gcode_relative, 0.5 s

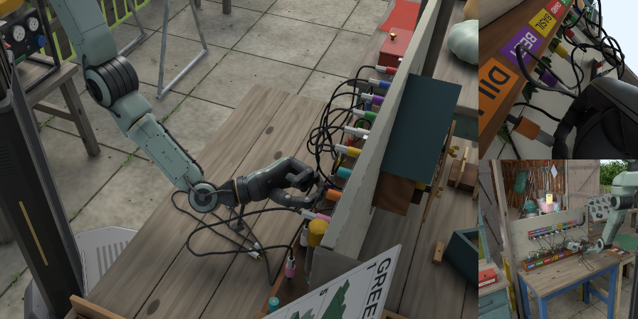R 563 -487 164, 63 -76 13, 75 64 16, 0, tips 19 46 130, 25 62 132, 8 54 76, -14 52 67. Base. Camera 163 -1175 980, 21 70 -68, 96 -29 0

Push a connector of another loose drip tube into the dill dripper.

G91 G1 X-16.6 Y19.6 Z5.1 A0.3 B-0.2 C-0.5 S25.8
M100 (thumb) -3.6 -44.9 17.3
M100 (index) -8.8 50.5 16.9
M100 (middle) -0.6 -2.2 10.4
M100 (ring) -0.2 -2.1 10.3
